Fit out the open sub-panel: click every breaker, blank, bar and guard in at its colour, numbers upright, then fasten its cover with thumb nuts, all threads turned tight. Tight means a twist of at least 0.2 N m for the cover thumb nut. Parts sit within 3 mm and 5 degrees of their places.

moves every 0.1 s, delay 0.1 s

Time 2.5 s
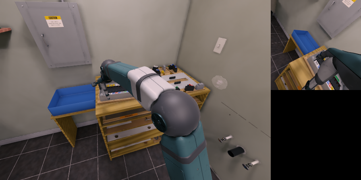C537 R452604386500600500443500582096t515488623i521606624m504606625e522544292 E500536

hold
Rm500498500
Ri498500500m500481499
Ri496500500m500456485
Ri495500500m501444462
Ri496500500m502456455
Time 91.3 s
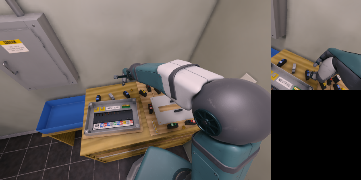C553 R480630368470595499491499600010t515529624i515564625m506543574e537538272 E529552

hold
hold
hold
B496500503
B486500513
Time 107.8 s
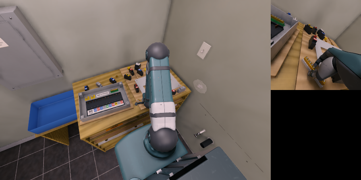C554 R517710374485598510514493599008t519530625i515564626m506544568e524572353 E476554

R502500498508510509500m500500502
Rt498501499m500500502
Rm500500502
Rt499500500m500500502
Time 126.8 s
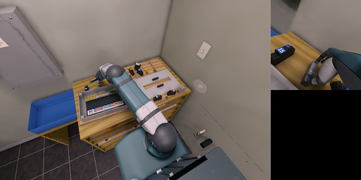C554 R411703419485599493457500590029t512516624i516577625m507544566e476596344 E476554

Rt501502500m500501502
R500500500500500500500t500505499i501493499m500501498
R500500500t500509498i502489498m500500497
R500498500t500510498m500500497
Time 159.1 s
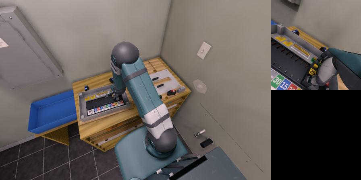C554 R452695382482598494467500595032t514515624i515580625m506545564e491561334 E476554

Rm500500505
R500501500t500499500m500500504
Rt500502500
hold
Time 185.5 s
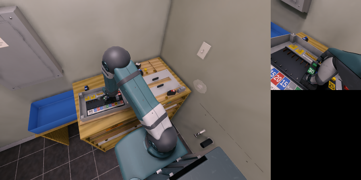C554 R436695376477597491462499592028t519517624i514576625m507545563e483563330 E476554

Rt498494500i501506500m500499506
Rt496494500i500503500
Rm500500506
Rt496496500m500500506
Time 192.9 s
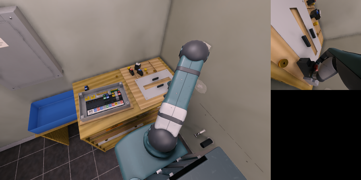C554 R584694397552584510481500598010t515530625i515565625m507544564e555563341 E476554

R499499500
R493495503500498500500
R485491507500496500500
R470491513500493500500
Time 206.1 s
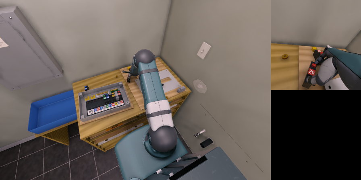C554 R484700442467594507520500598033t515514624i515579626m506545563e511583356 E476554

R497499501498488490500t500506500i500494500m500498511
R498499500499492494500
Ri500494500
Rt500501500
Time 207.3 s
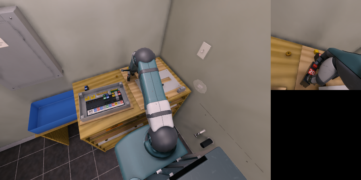C554 R484695442478598502506500600026t515517624i515573625m506543569e510580355 E476554

R500495500m500500497
hold
hold
R500492499t500511498m500501498
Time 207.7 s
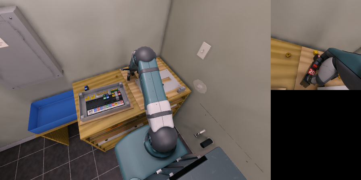C554 R484693442478598502506500600026t515517624i515573625m506543565e510577353 E476554

R498483497
R493472489500498500500
R487465477499496500500m500501498
R478467464500494500500
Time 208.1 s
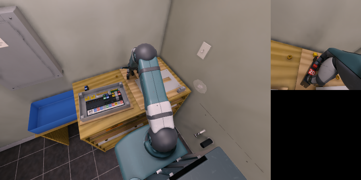C554 R482684439478598502505499600027t515517624i515573625m506544564e510572350 E476554

R471475453500492500500
R467485447499491500500
R466491445499490500500
R465493444499490500500
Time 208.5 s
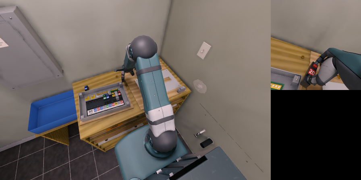C554 R470675419478598499493499600027t514517624i515573625m506545562e507558339 E476554

R464494444499489500500
R464495444500488500500
R464497444500488500500
R467502448499488500500
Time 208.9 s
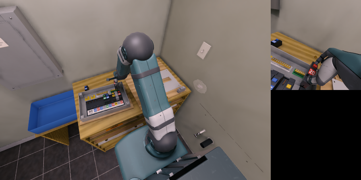C554 R457673396479598496478499597027t514517624i515573625m506545562e502550328 E476554

R471509455499490500500
R480513471499493500500
R489514486
R495509495
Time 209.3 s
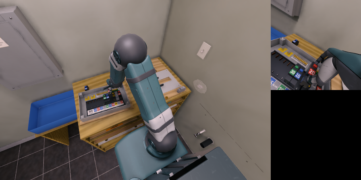C554 R448676381481598493466500594027t514517624i515573625m506545562e497549323 E476554

R498504498500499500500
hold
hold
R500502500500501501500
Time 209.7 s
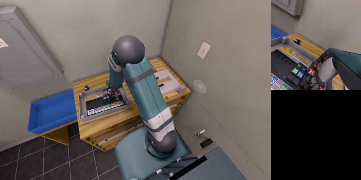C554 R447678380481598493465500594027t514517624i515573625m506545562e495550324 E476554

R500506500
R500508500
R500508500
R500505500
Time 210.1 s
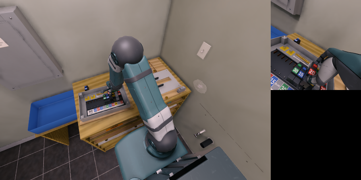C554 R447681380480598493466499594027t514517624i515573625m506545562e494551325 E476554

hold
hold
hold
R501503500
R501507500
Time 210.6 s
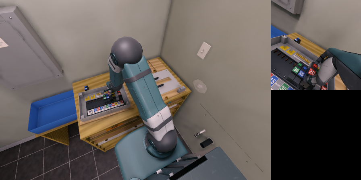C554 R447682380480598493466499594027t514517624i515573625m506545562e493552326 E476554

R500508500
R500507500
R500504500
hold
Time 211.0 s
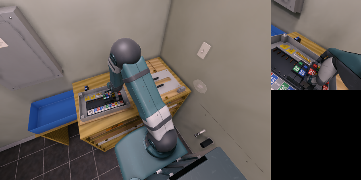C554 R447684380480598493466499594027t514517624i515573625m506545562e492554327 E476554

hold
hold
R500505500
R500510500
R500513500
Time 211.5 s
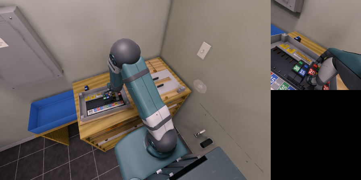C554 R447685380480598493466499594027t514517624i515573625m506545562e492555328 E476554

R500513500
R500513500
R500511500
R501506500
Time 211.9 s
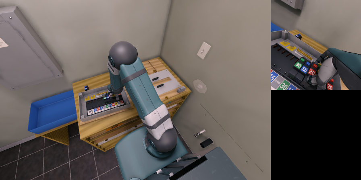C554 R446692380480598493466499594027t514517624i515573625m506545562e489559331 E476554

R501502499
hold
hold
R501506500
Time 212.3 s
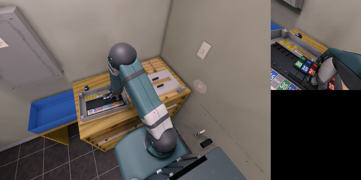C554 R446693380480598493466499594027t515517624i515573625m506545562e489560332 E476554

R501511500
R501512500
R500513500
hold
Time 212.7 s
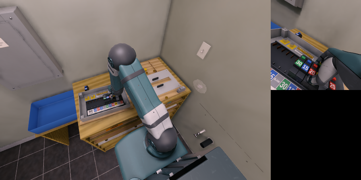C554 R446695380479598494466499594027t515517624i515573625m506545562e488562333 E476554

hold
R501507499
R501503499
R501501499
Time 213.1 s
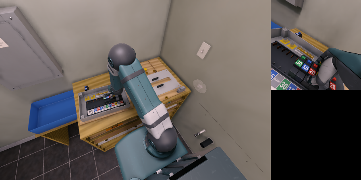C554 R446695380480598493466500594027t515517624i515573625m506545562e488562333 E476554

hold
R500500500
hold
hold
R500501499t501508500i501491499
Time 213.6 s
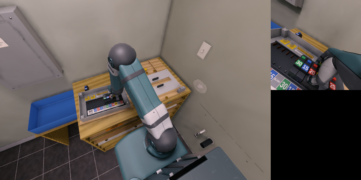C554 R447695380480598493466499594027t515517624i515573625m506545562e488562333 E476554

Rt500503500i500497500
Rt500499500i500501500
Rt500496500i500503500
Rt500494500i500505500
R501501500t501493500i501507500m500499505
Rt501493500m500498507
Rt501493500i501503500m500499508
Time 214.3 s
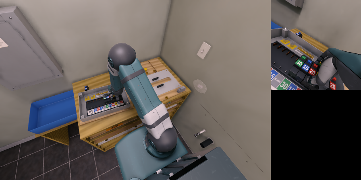C554 R447695380480598493466499594033t515514624i515579625m506545563e488562333 E476554

R500501500m500500507
Rt500498501m500500505
Rt500503501
Rm500500502
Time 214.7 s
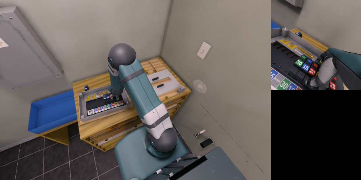C554 R447695380480598493466499594040t516508624i515582625m506544572e488562333 E476554

hold
R500499500t500500499i500498500
R500493500t500504500i500494500m500500499
R503485500500501500500t500508499i500491499m500500497
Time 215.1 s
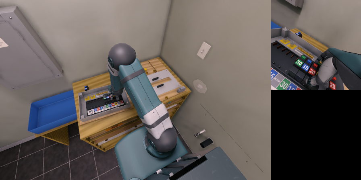C554 R447695380480598493466499594037t516511625i516582625m506543574e488562333 E476554

R518482502500505501500t499500500i500502500m499500500
R536484504500509502500m500500501
R553491506499514502500t500495500m500500502
R563498507499517502500
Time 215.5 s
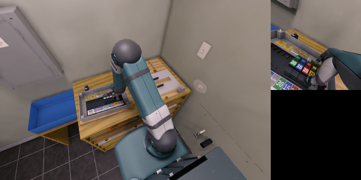C554 R454688381478597495472499596033t515514624i515579625m506543573e494556331 E476554

R568502508500518502500
R569502508500519503500
R569502508500520503500
R570502508500520502500
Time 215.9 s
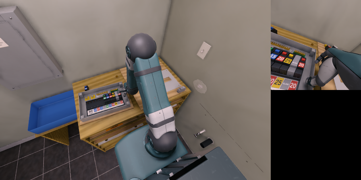C554 R480688384473596500498499600036t515511624i515582625m506543574e507553334 E476554

R571503508501521502500
R571503508501521502500
R571503507501521502500
R571502507501521502500
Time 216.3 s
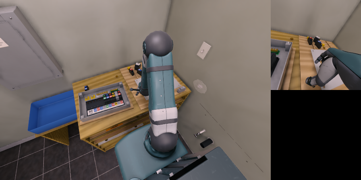C554 R508689387471595510527499596036t515511624i515582625m506543574e521553338 E476554

R571502507501521502500
R571502508501520502500
R571503507502520502500
R571503506502519502500
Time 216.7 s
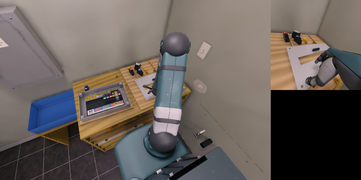C554 R536689391471594519555499584036t515511624i515582625m506543574e536555339 E476554

R571502506502519501500
R571502507502518501500
R570502506502517502500
R570502506502516501500
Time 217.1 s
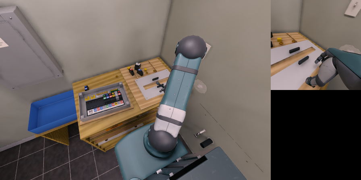C554 R564690394475592529575500566036t515511624i515582625m506543574e551558338 E476554

R571503506502516501500
R570503506503515501500
R566504506503514501500
R559505505502512501500
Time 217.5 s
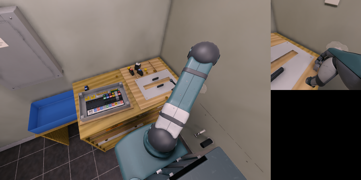C554 R589691397479591536587500550036t515511624i515582625m506543574e563562336 E476554

R544507503501508500500
R528509501501505500500
R513507500
R505502499
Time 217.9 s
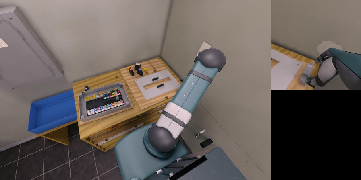C554 R611694400483589542593501536036t515511624i515582625m506544574e571568335 E476554

hold
hold
R497504508501499500500
R494508516501498500500
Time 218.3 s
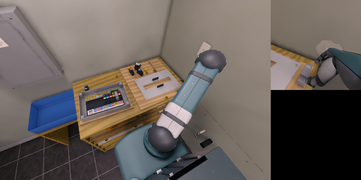C554 R612695400484589542594500535036t515511624i515582625m506544574e572569335 E476554

R495512514
R497514507500499500500
R499509502
R499504501
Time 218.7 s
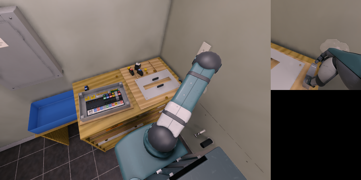C554 R610698404483589542593500537036t515511624i515582625m506544574e572574339 E476554

hold
Rt500506500i500495500
hold
hold
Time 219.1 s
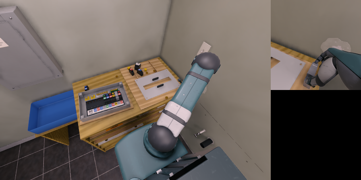C554 R610700405483589542593500538035t515512624i516581625m506544574e572575339 E476554

Rt500504500i500495500
Rt500504500i500495500
Ri500498500
Rt500502500i500497500
Rt500506499i500494499m500500497
Rt501510498i501490498
Rm500500497
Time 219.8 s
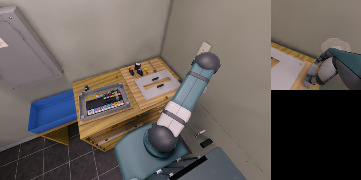C554 R610700405483589543593500538027t515517624i515575626m506544574e572575339 E476554

Rt500511498i501489498m500500497
Rm500500497
Rm500500497
Rm500500497
R500504499502501500500
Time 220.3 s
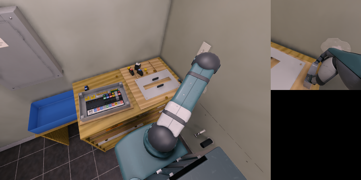C554 R610700405483589542593500538026t515518624i515574625m506544569e572575339 E476554

R500507499504504501500t501511499m500500497
R499508497510509504500
R499509496517513505500m500500497
R500509495517512505500
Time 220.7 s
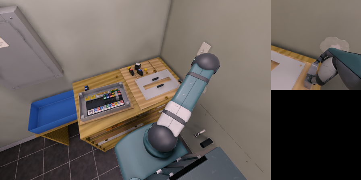C554 R610701405484585550595500532025t516519624i515574625m506544565e573576340 E476554

R500508495512509503500
R501504497506505502500m500501499
R501500498502502501500
R501499499
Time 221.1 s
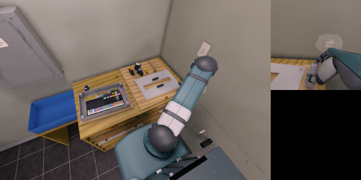C554 R610701405487573567598500519026t517519624i516574625m506544564e574580341 E476554

hold
hold
hold
Rt501508499i501492499
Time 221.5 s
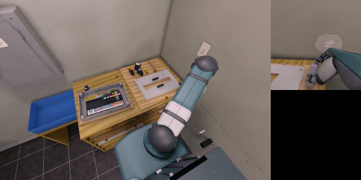C554 R610700404487573567598500519026t516518624i515574625m506545563e574580341 E476554

Rt500503500i500497500
Rt500499500i500501500
Rt500497500i500503500
Rt500495500i500505500
Rt500493500i500508500m500499505
Ri500505500m500500506
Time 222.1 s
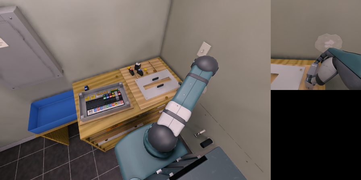C554 R610701404487573567598500519031t516515625i515577625m506545563e574580341 E476554

Rt499497500m500500506
Rm500500506
Rt500501500m500499505
Rm500499504
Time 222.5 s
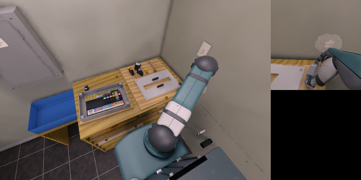C554 R610701404487573567598500519038t515510625i515582625m506544570e574580341 E476554

hold
hold
R500492500
R500485500499499498500t500505500i500494500
